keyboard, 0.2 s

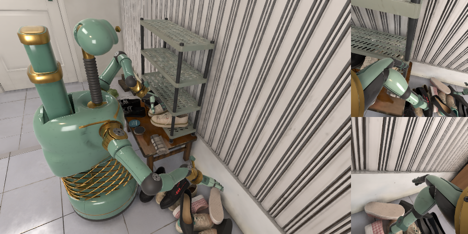R 246 810 513, 29 90 33, 90 -14 -41, 81, tips 13 -23 96, 17 101 98, 4 102 98. L -31 566 770, 48 66 -57, -50 -32 -80, 81, tips 13 13 102, 18 -92 103, 4 -92 104. Camera 1150, 6 62 79, 100 -9 0

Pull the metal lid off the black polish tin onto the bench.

R> d30 f5 s26 k4 e4 l1
